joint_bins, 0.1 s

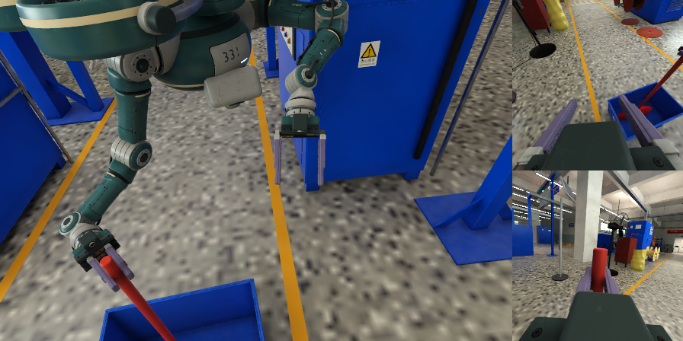R joints -10 11 77 64 110 -82 -108, 240 -476 745, 100 -2 9, -2 -100 0, 20. L joints 89 18 -109 101 40 -31 59, 400 -106 811, 43 -65 -62, -83 -56 1, 80. Torso joints 419. Camera 656 -485 1251, -53 53 -66, 75 65 -9

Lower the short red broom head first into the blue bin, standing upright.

128 129 128 124 128 127 125 0 128 128 128 128 128 128 128 255 128
